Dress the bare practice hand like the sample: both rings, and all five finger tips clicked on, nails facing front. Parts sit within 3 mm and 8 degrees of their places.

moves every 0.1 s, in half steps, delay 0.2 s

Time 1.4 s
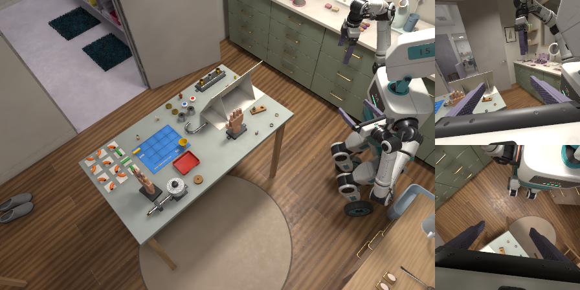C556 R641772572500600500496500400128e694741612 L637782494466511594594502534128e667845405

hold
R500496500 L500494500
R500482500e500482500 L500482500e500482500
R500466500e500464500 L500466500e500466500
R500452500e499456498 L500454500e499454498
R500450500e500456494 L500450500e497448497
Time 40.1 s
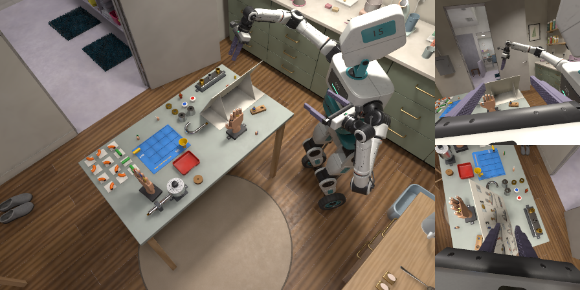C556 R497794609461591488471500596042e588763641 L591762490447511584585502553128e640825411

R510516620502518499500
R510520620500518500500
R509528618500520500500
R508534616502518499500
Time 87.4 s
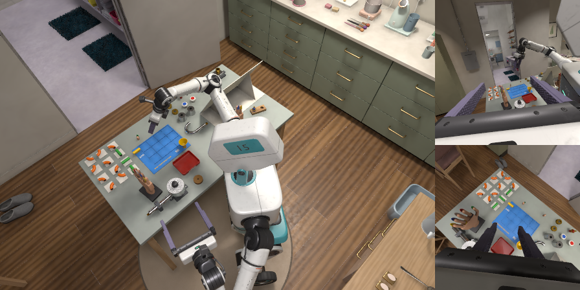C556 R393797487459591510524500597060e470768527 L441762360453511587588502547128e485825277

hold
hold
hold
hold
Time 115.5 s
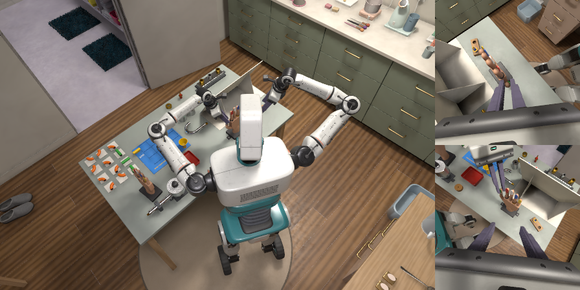C556 R533805518462591514534500594070e625768481 L487836522540591509522500402017e407777463

L500506500
L500510500
L497512499
L499516498
L500520500
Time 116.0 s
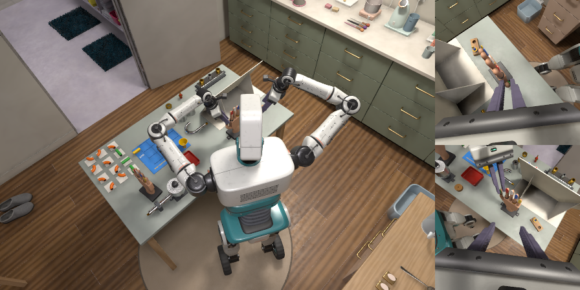C556 R533805518462591514534500594070e625768481 L487837522540591509522500402017e407778463

L500520500
hold
hold
L499522498
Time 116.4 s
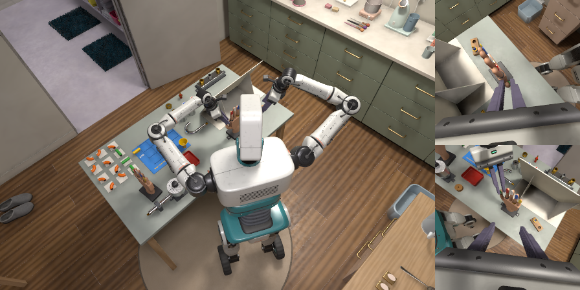C556 R533805517462591514534500594070e625768481 L487838522540591510522501402017e407779463

L499528498
L499530498
L499532498
hold
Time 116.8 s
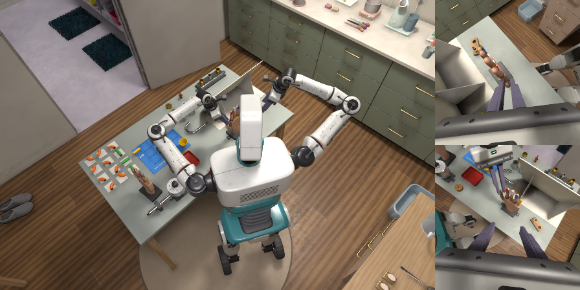C556 R533805517462591514534500594070e625768481 L487839522541591510522501402017e406779462

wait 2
L499516498
L499510498
L499504498
L499500498
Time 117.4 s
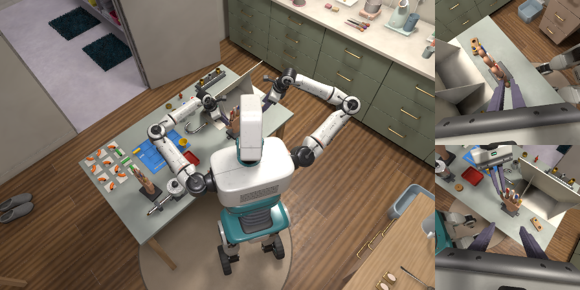C556 R534805517462591514534500594070e625768481 L487840522541591510522501402017e406779462

L499498498
L499496498
hold
hold
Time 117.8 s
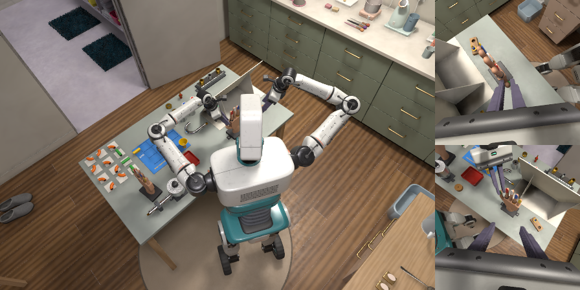C556 R534805518462591514534500594070e625768481 L487840522540591509522500402017e407779463

L499498498
L499500498500500500514
hold
hold
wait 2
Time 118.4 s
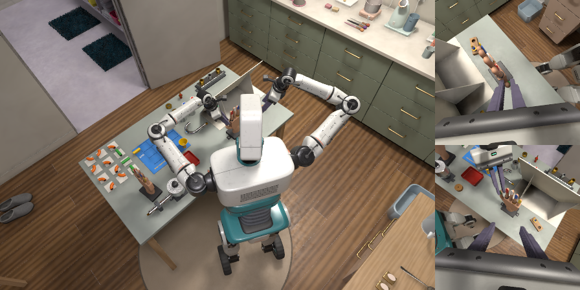C556 R533805518462591514534500594070e625768481 L487840522540591509522500402017e407779463

hold
hold
L501500502
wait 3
L500486500
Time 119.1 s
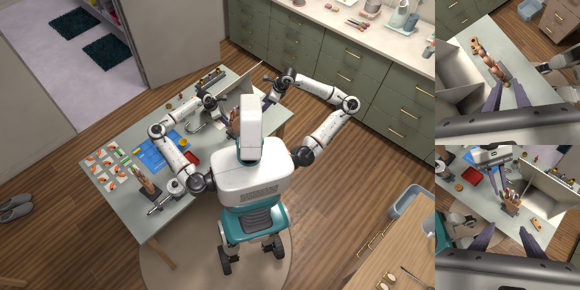C556 R533805518462591514534500594070e625768481 L487840522540591509522500402031e407779463

L500466500
L500436500e508464497
L497414499498500501520
L492398496500496500500
L482400492500492500539
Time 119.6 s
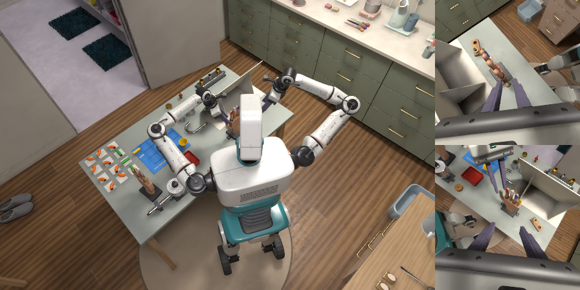C556 R533805518462591514534500594070e625768481 L487832522540591509522500402031e407775462

L455416482500480500500
L430436472500470500500
L410458463498462501500
L399476458498456501500e436486417
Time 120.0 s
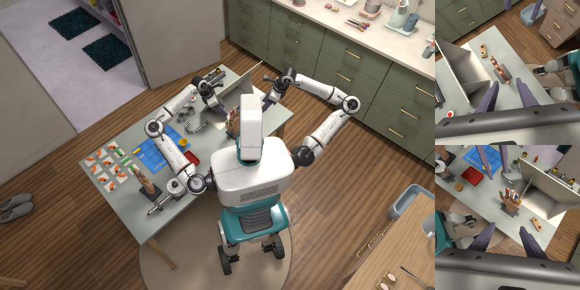C556 R534805518462591514534500594070e625768481 L482812520539591512529500404060e406766458

L399490458498456501500e438494412
L405498460500458500500
L420506468498466501500
L440512475498474501500
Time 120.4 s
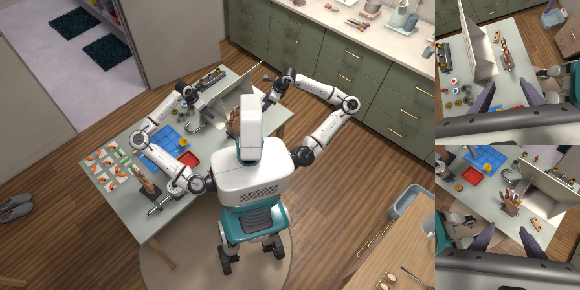C556 R533805518462591514534500594070e625768481 L461805511534591523557500418070e392763440

L465512487499484503500
L483510494499492503500
hold
hold
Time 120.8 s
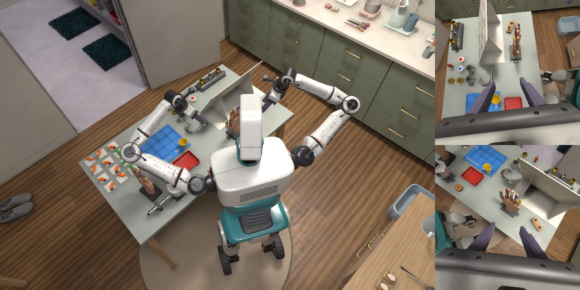C556 R533805518462591514534500594070e625768481 L448807506528591530573500432070e385766429

L500500500
hold
hold
hold
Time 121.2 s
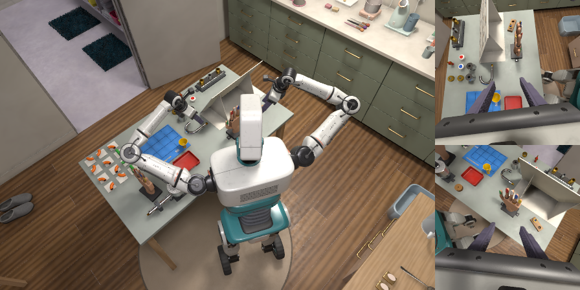C556 R533805518462591514534500594070e625768481 L447808506527592530574500433070e385766428

hold
hold
hold
hold
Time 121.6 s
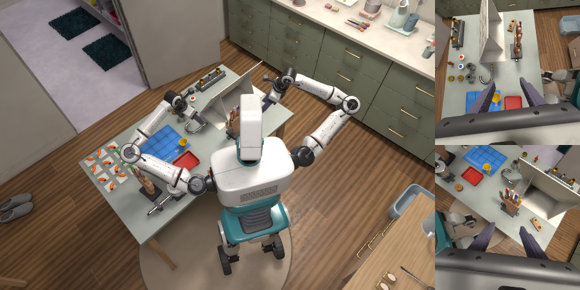C556 R533805518462591514534500594070e625768481 L447807506527592530574500433070e385766428

done
